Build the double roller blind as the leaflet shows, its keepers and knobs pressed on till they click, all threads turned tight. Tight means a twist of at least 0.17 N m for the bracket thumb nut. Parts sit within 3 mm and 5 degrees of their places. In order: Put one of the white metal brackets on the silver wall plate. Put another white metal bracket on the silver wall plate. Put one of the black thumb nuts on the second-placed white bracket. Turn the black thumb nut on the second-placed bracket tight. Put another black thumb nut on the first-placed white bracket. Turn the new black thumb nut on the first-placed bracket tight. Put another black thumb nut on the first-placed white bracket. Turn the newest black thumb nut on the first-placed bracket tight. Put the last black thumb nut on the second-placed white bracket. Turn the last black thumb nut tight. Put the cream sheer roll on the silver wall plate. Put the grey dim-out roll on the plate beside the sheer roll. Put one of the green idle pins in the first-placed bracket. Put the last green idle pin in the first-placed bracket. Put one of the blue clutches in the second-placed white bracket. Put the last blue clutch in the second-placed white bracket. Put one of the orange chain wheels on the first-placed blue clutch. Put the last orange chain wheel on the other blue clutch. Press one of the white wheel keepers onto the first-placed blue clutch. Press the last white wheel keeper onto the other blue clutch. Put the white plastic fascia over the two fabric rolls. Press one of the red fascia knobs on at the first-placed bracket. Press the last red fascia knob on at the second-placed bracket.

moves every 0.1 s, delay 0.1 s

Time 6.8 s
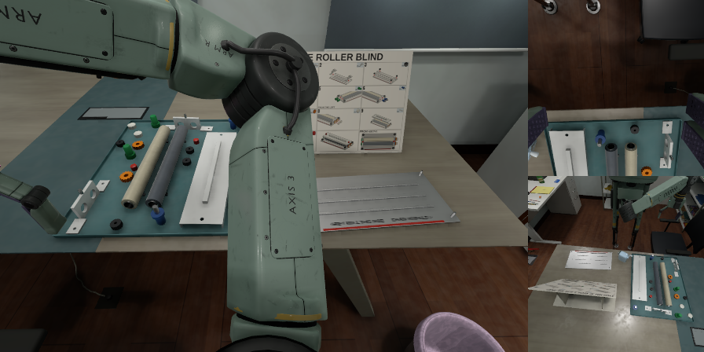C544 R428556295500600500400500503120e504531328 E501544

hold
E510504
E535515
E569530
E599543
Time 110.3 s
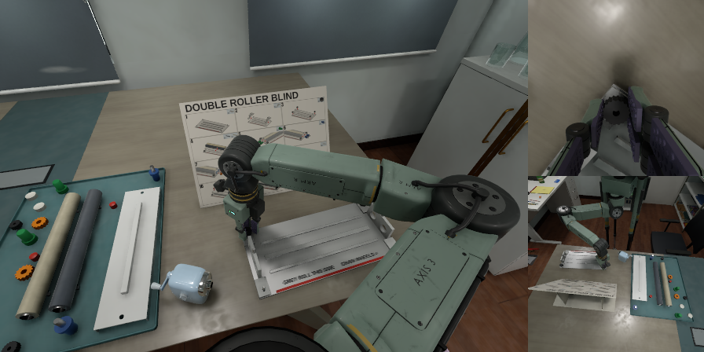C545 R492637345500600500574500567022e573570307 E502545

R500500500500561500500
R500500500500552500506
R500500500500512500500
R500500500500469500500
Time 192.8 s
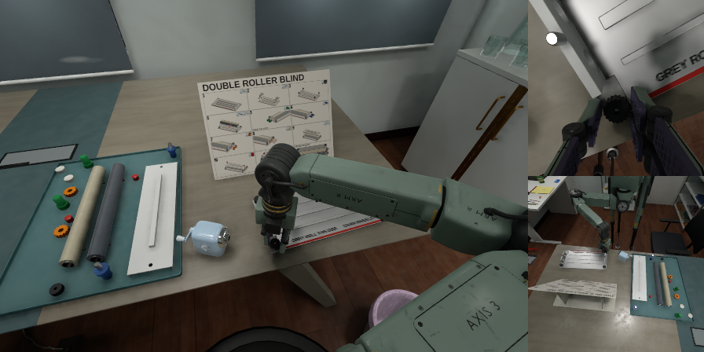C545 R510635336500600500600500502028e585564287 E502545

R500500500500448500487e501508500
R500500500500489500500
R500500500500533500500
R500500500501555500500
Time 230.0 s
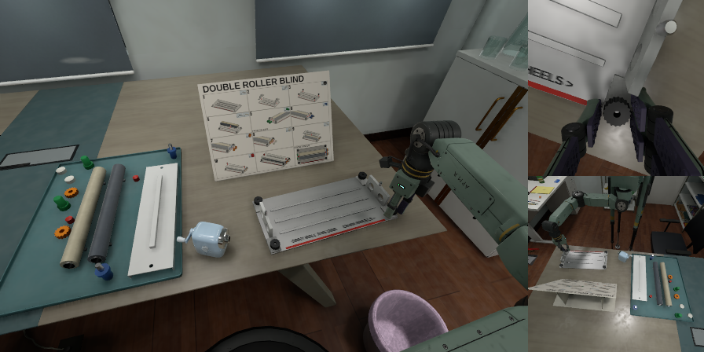C545 R593637363500600500579500562029e591574272 E502545

R501500500500549500500
R501500500500559500500
R500499500500560500500
R500499500500562500500
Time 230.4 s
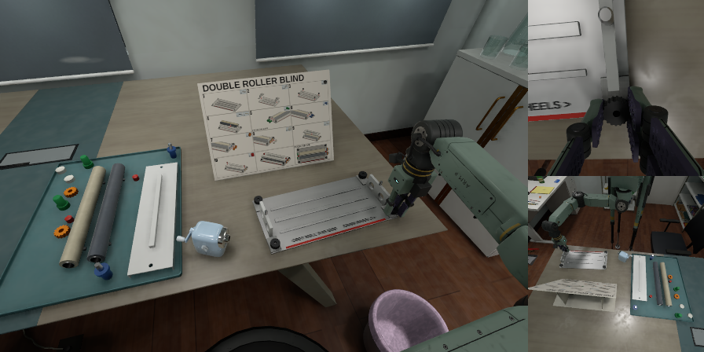C545 R594637363500600499600500500022e591574273 E502545

R500499500500553500507
R500499500500512500500
R500499500500470500500
R500501500500461500500
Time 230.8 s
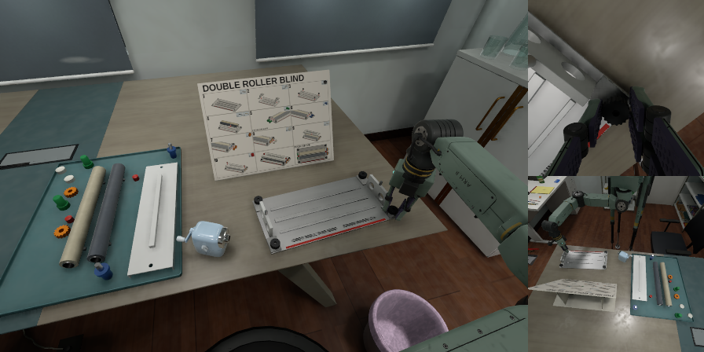C545 R594637363500600500591500459029e591573273 E502545

R500501500500471500500
R500500500500478500500e501505498
R500500500500481500500
R500500500500480500500
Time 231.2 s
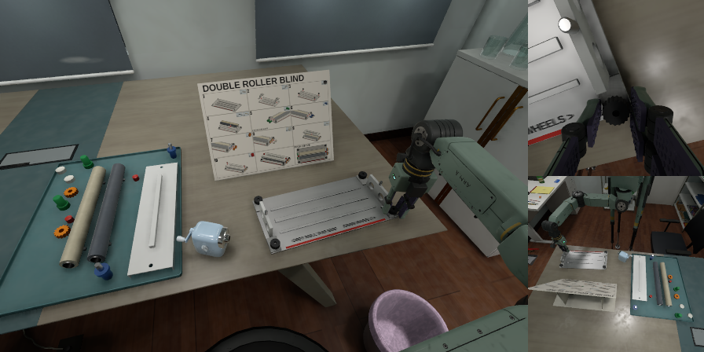C545 R594637363500600500600500501029e591575272 E502545

R500501500500477500500
R500500500500464500500
R500500500500457500487
R499500500500491500500
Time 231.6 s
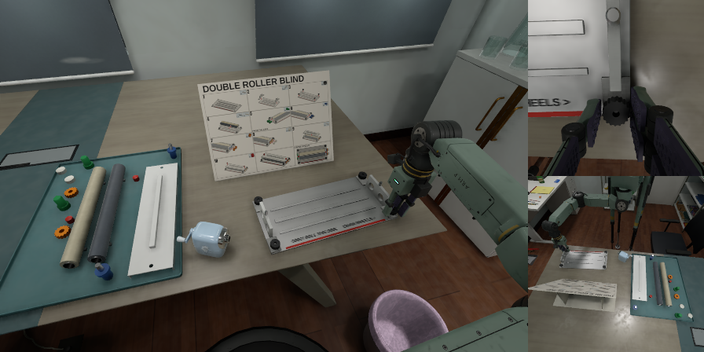C545 R594637363500600500590500543029e591575272 E502545

R500500500500533500500
R500500500500556500500
R500500500500560500500
R500500500500561500500
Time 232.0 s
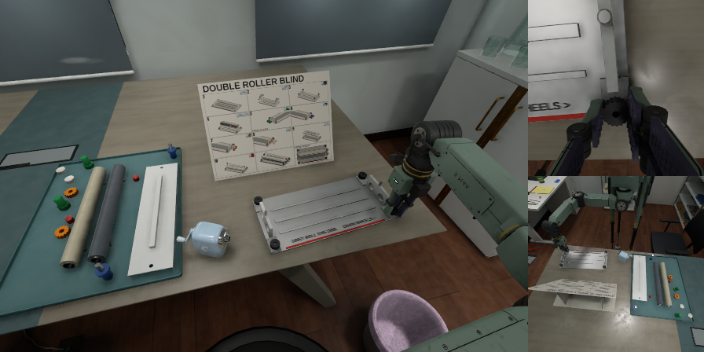C545 R594637363500600500600500499022e591574273 E502545

R500500500500552500506
R500500500500511500500
R500500500500467500500e500502500
R500500500500444500500
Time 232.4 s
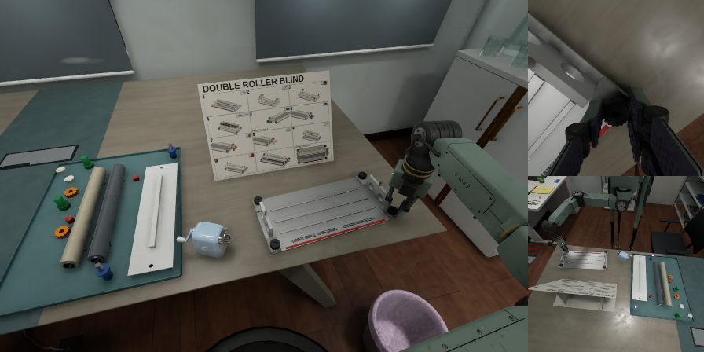C545 R594637363500600500591500459028e591574273 E502545

R500500500500439500500
R500499500500439500500
R500500499500448500487
R500500500500488500500
